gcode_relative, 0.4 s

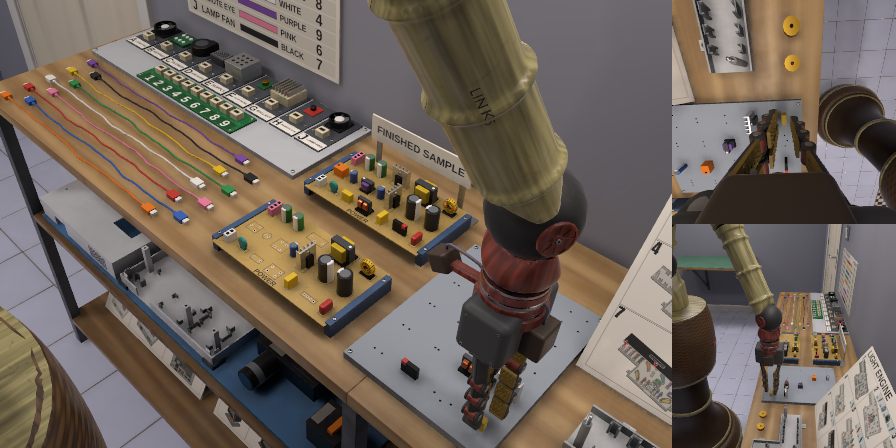R 481 -341 40, 0 0 -100, -99 11 0, 19. Camera 45 -475 668, 60 46 -65, 62 -78 1

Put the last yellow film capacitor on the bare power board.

G91 G1 X-0.4 Y-0.6 Z-16.6 A0.0 B0.0 C0.0 S0.2
